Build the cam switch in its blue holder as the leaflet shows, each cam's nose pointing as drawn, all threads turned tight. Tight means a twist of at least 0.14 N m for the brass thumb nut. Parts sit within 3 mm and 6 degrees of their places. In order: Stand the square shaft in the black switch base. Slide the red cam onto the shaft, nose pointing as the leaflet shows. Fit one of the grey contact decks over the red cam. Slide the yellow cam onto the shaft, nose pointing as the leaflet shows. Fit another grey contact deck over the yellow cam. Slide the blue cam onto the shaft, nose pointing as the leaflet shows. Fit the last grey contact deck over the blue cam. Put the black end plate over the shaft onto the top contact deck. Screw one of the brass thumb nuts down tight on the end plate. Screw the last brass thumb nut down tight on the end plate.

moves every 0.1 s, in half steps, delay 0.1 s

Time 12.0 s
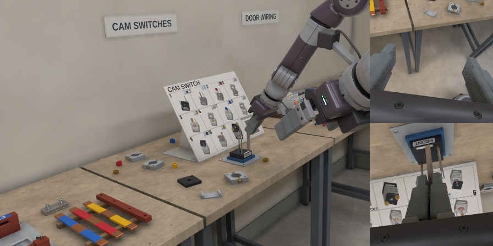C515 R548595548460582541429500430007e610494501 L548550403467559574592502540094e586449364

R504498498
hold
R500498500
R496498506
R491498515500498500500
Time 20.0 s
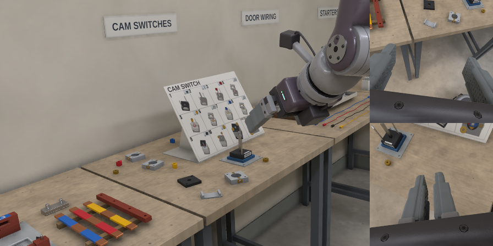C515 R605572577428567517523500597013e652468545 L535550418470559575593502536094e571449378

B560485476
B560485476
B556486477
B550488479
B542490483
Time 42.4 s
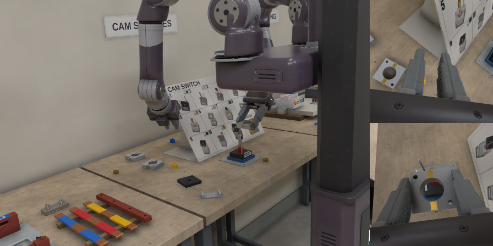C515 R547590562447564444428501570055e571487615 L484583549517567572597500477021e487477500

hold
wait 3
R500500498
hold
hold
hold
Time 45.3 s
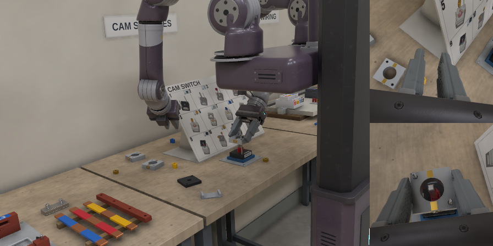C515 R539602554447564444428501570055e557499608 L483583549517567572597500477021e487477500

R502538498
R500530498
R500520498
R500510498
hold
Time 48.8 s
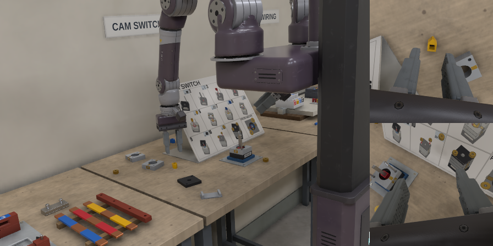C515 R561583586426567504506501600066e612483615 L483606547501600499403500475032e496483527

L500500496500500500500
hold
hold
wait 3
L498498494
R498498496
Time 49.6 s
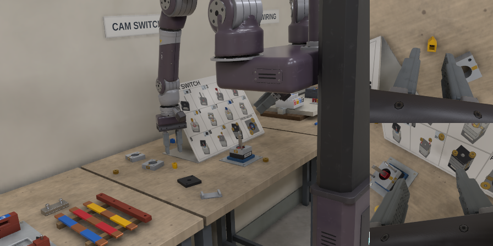C515 R561583586426567504506501600066e612483615 L482606547501600499403500475032e496483527

L498498496
hold
hold
L500508498500498500500
L500520498500494500500
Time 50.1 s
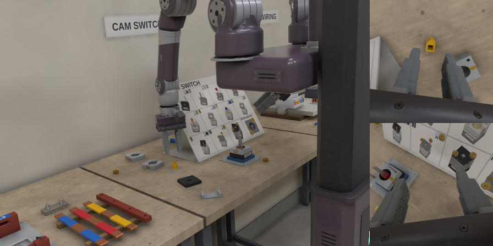C515 R561583586426567504506501600066e611483615 L482606546501600499403500475032e496483527

L502536500500492500500
L500546500502490502500
L500548500502492502500
L500540498502494500500
L502526498
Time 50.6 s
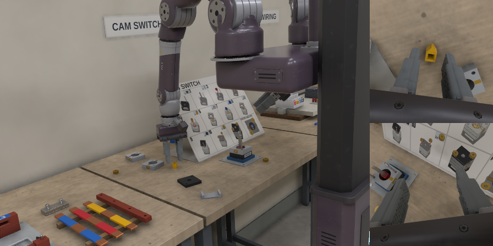C515 R561583586426567504506501600066e611483615 L482616547500600499405500468032e495492528

L500514498
hold
hold
hold
L500498498500500500468
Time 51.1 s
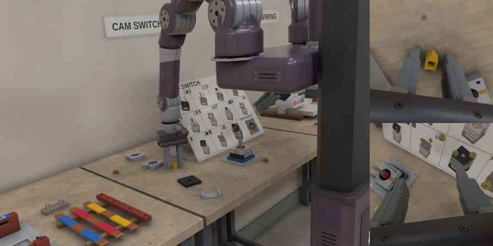C515 R561583586426567504506501600066e611483615 L482620547501600500406500467032e495496529

hold
hold
hold
L500496498
L500488498
L506474498
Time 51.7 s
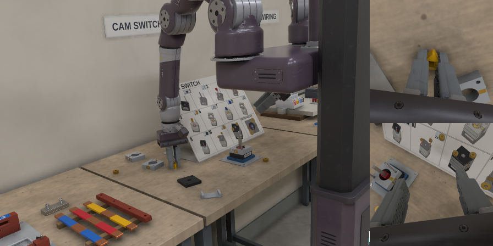C515 R561583586426567504506501600066e611483615 L482620547500600500406500467014e495496529

L512458499500496500500
L526442501500492500500
L542430502500488500500
L560424507500486500500
L577426510498484498500
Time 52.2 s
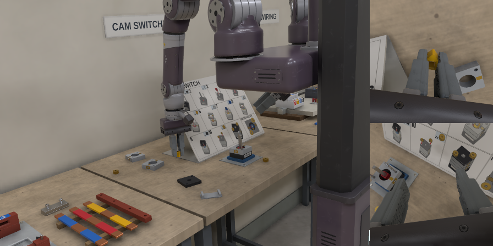C515 R561583586426567504506501600066e611483615 L487608548500600500407500462014e499484528

L591430511498480498500
L601440512500480498500
L607452514500478498500
L611464514500478498500
L611478514500478498500
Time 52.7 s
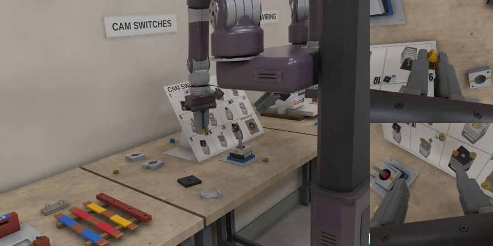C515 R561583586426567504506501600066e611483615 L513590552499600499416498445014e521466528

L611492514500476496500
L599506512502478496500
L581518511502480498500
L556522507500486498500
L532518502500492498500
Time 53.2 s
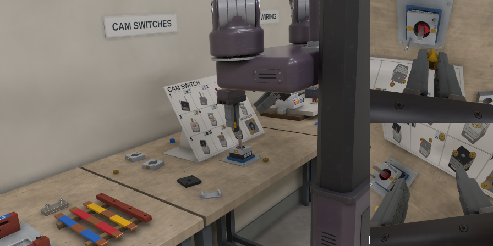C515 R561583586426567504506501600066e611483615 L536590555499600499427499431014e534467530

L514512499502496498500
hold
hold
hold
hold
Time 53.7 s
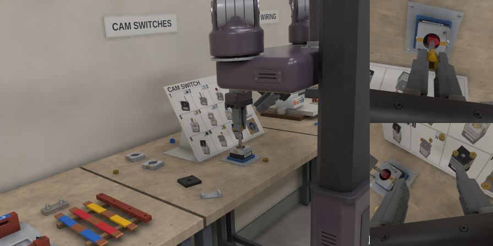C515 R561583586426567504506501600066e611483615 L540593556500600500430500429014e537470531

L500504498
L500508498
L500512496
L498514496
L498514498500500500500
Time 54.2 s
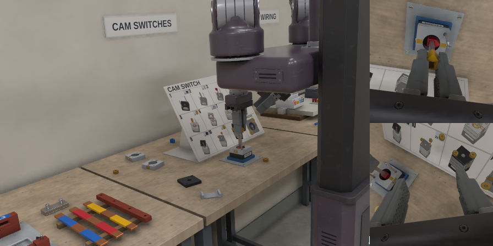C515 R561583586426567504506501600066e611483615 L540596556500600499430499429014e537472532

L500514498
L500512498
L500510498
L500506498
L500504498
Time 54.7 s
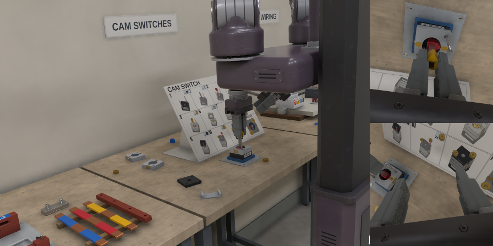C515 R561583586426567504506501600066e611483615 L540599556500600499430499429014e537475533

hold
hold
hold
L500506496
L500514496
L500526496
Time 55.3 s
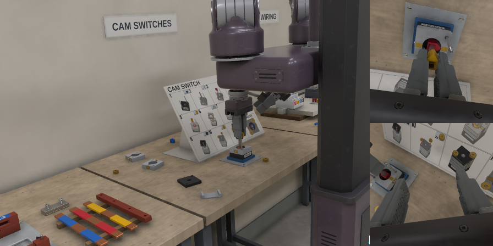C515 R561583586426567504506501600066e611483615 L540600556500600499430499429014e537476534

L500534498
L500536498
L500530498
L500518498
L500508498
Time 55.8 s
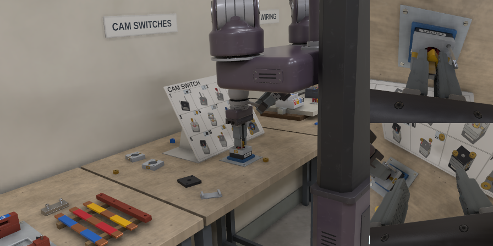C515 R561583586426567504506501600066e611483615 L540608556499600499430499429014e538484536

hold
hold
hold
L498502498500500500510
L498502498500500500507
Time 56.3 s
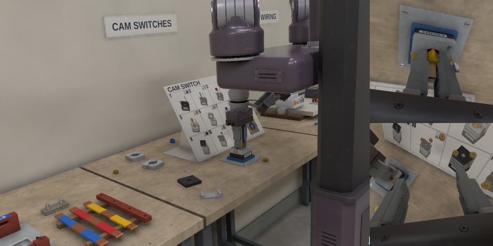C515 R561583586426567504506501600066e611483615 L540609556499600499430499429014e538484536

hold
hold
L500498498
L500492498
L500482498
L500464498500498500500
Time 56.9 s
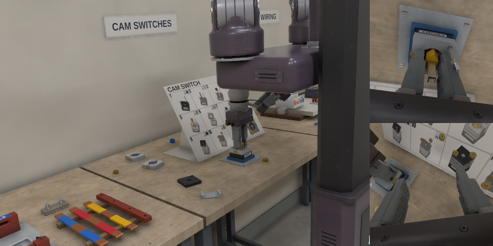C515 R561583586426567504506501600066e611483615 L540608556500600499430499429021e538484536

L500448496498496498500
L500436494494490494500
L502434492487478491500
L504444492479464483500
L508458494475450475500
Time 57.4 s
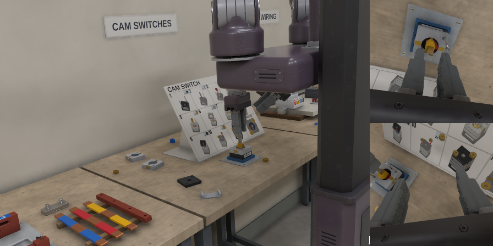C515 R561583586426567504506501600066e611483615 L540594555505600494439498421021e536472533

L510470495476438467500
L510478497478432463500
L512482499486430459500
L512482501495428456500
L510482507506426458500
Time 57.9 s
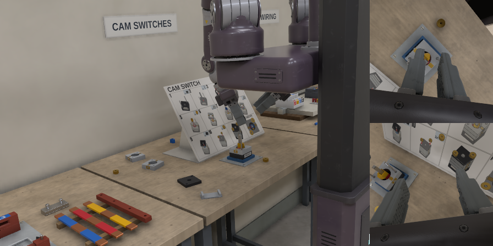C515 R561583586426567504506501600066e611483615 L543587555541591490491493401021e524471533

L509482510514426457500
L505482512518434463500e467520454
L503486510518444469500e474516471
Re500500498 L500490508515458477500e481512491
Re500500496 L498494506511472485500e488510499
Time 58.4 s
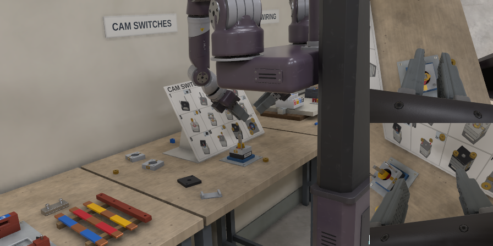C515 R561583586426567504506501600066e611483615 L545583558563571532547499412021e514475523

L498496502506486494500
hold
hold
hold
B500500499
B503497490
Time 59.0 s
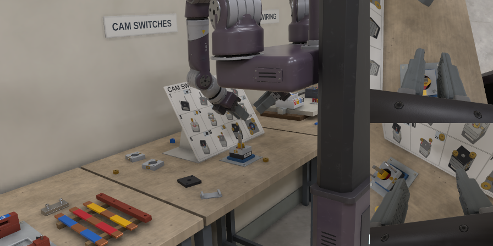C515 R561583586426567504506501600066e611482614 L544583559562567540555500416021e513476522

B508492474
B513486457
R502500504500502500500 L502500504500500500500 B517481443
R502502506 B520478435
B520478433
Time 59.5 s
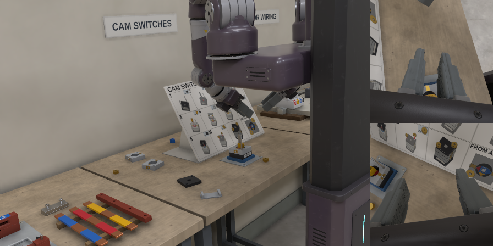C515 R573583595427567515520500598066e630483617 L553583570567567532543500410021e518476542

B518480439
B515484450
B510489466
B505495484
hold
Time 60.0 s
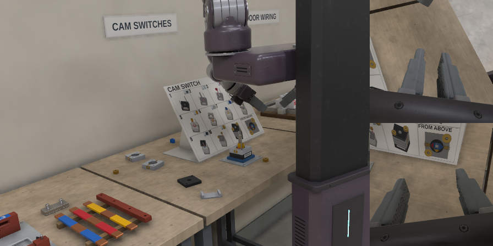C515 R591583606431567527537501593066e647483617 L567583585571567519526500403021e525476559

hold
hold
hold
L502500502
hold
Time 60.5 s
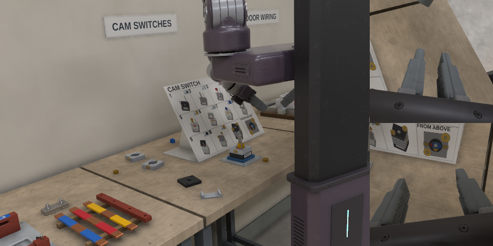C515 R591583605431567528538500593066e648483617 L567583585572567519526500403021e526476560

hold
hold
L486498493500494500540
L469496488500486500540
L447490481498474500540
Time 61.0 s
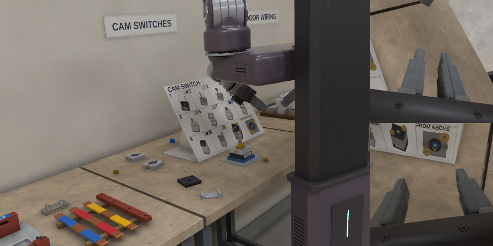C515 R591583606431567528538500593066e648483617 L566583585571567520527500404026e525476560

L424486472498464498519
L402480466498454500500
L388476460496448500500
L383472457496448500500
L383470457496450502500
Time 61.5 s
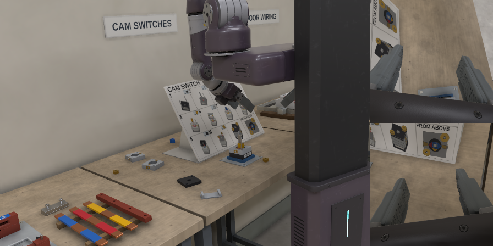C515 R591583606431567528538500593066e648483617 L545578578561567542558498419076e511470549

L379470459496450502500
L378470461496448502500
L380474465496450502500
L382478467496452504500
L384484473496452504500
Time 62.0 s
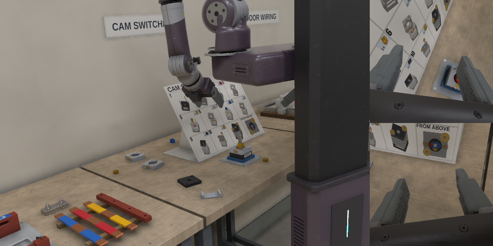C515 R591583606431567528538500593066e648483617 L512570567533569564590497456076e494460526

L385492479496452502500
L387502486496454502500
L385510493498454502500
L390518498498454502500
L398526504498456504500
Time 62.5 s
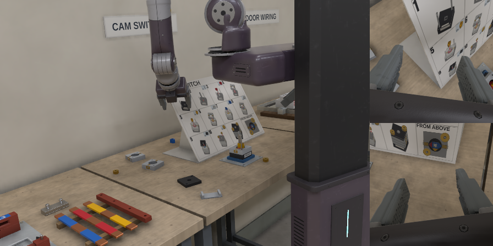C515 R591583606431567528538500593066e648483617 L485570563507571570600498493076e490460520

L406536509498458504500
L413544517500460502500
L419556525500462502500e450554539
L420568533500462502500
L422582537500462502500
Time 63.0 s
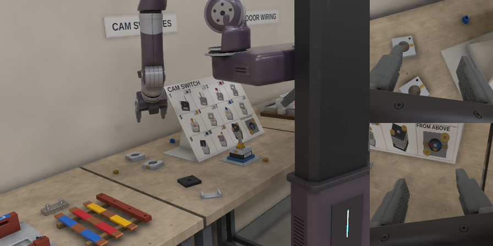C515 R591583605431567528538500593066e648483617 L460582567479572566595499532076e480474527

L432584540500464502500
L448578535500470502500
L462566528500478502500
L477546517500486502500
L488528509500492500500
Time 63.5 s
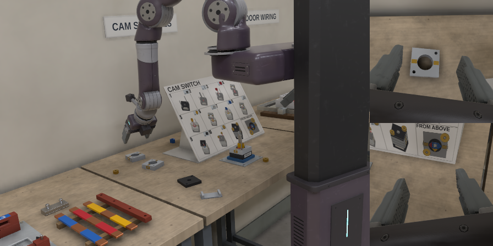C515 R591583606431567528538500593066e648483617 L445602576462571559584499554076e478494536

L496512502
L500502500500498502500
L500498500
hold
hold
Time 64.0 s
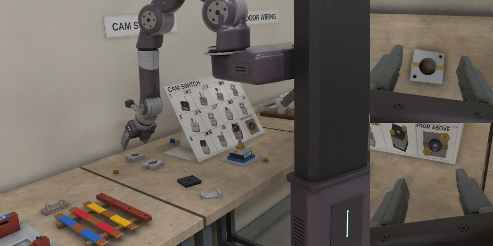C515 R591583606431567528538500593066e648483617 L444605577460571558582500557076e479496537

hold
hold
L500498500
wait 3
L498508500
L496518504500498500500
L494532506500496498500
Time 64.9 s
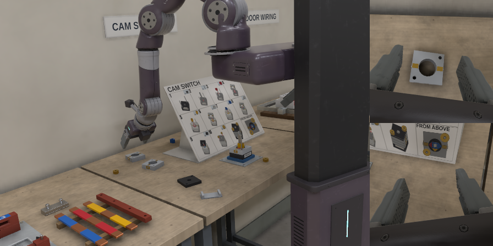C515 R591583606431567528538500593066e648483617 L444606577460571558582500557076e479496538

L494542506500496500500
L496544504500496500500
L498538502
L500526500
L502514498
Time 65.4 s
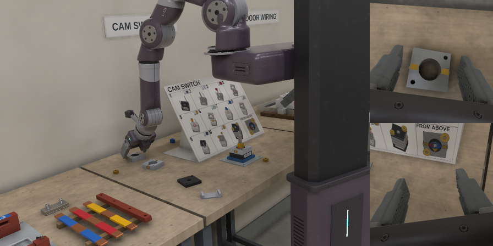C515 R591583606431567528538500593066e648483617 L442616579459572557581499559076e478506540

hold
hold
hold
L502498498500500500460
L500498498500500500460
L500498498502500500460
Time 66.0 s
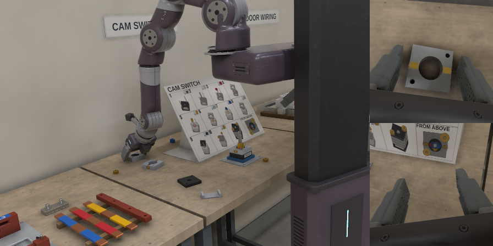C515 R591583606431567528538500593066e648483617 L443618579459572556581500559072e478508540

L500498498502500500490
L502496498500500500490
L502488498500500500490
L504476494498506500500
L511462485496514500500
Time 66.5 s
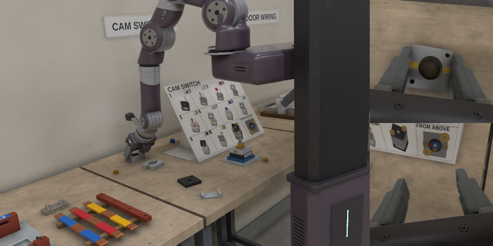C515 R591583606431567528538500593066e648483617 L443617579459571557581499559055e478507540

L524452471494530498500
L539444454490548499500
L559442443486564499500
L576446434484578499500
L588450433484586499500
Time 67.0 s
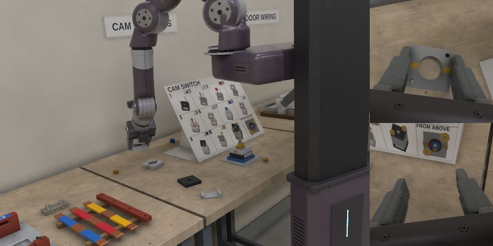C515 R591583606431567528538500593066e648483617 L453603569483577562597503523055e473488528

L597452436484590499500
L601458444486588501500
L603462452490586501500
L600468462492582500500
L594474471494576498500
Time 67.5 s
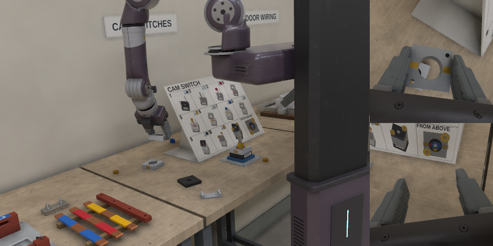C515 R591583606431567528538500593066e648483617 L475593556523583551589503455055e472476524

L591478477496572498500
L591482483498570498500
L593484489498574496500
L600486494498580494500
L602488502499584490500
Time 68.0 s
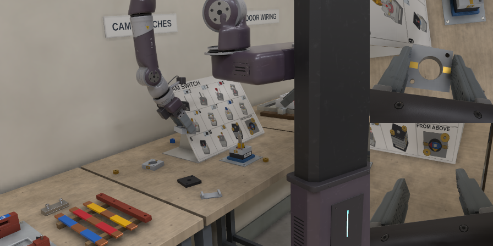C515 R591583606431567528538500593066e648483617 L499587551549584524543501410055e476469535

L599492508499584488500
L593498515499580488500
L581500519497574486500
L571504524495570486500
L560508527495564486500
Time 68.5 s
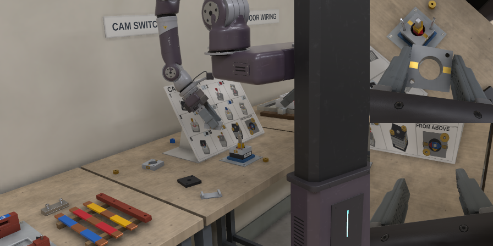C515 R591583606431567528538500593066e648483617 L523586554559579481472498404055e492471561

L548512525495554486500
L535514522495542488500
L523514517495530490500
L513514509498518494500
L504510504
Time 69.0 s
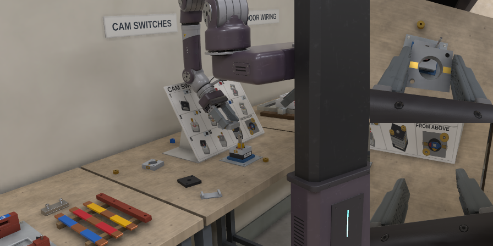C515 R591583606431567528538500593066e648483617 L535589560551571452432499426055e508479576

hold
hold
hold
L506498492
L513500485
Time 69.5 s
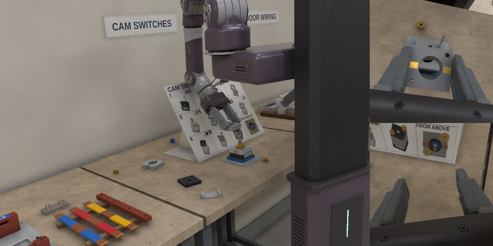C515 R591583606431567528538500593066e648483617 L535590561551570450430500428055e509481577

L523500475
L530502468
L528504470502500498500
L521508479
L511510487
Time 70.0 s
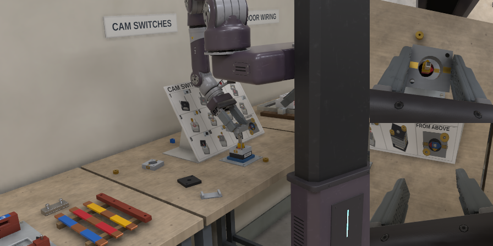C515 R591583606431567528538500593066e648483617 L541591555551571450430500428055e513481576

L504512494
L498512498
L498510498
L500506498
L500504498
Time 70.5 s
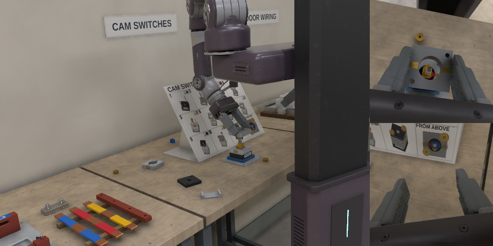C515 R591583606431567528538500593066e648483617 L543594554551570451430500428055e514484577

hold
hold
hold
L500506496
L500516496
L498530498
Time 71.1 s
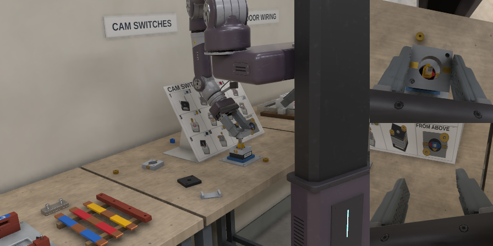C515 R591583606431567528538500593066e648483617 L543596554551570451430500428055e514486577

L498540498
L500540498
L500532498
L498520498
L498510496
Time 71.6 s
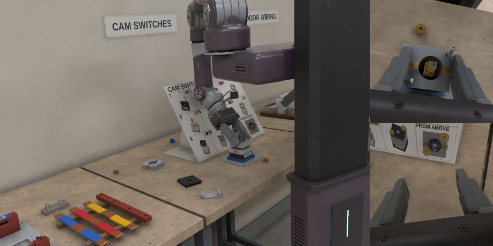C515 R591583606431567528538500593066e648483617 L543604554551570450430500428055e514495578

L500504496
hold
hold
L500500498500500500511
hold
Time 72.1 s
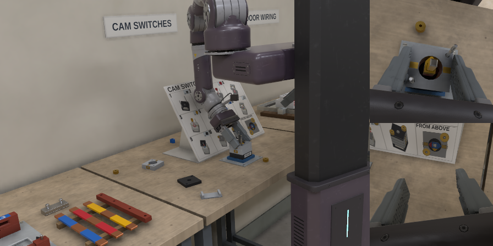C515 R591583606431567528538500593066e648483617 L543606554551570450430500428055e514496578

hold
hold
L498496496
L498488496
L500472496
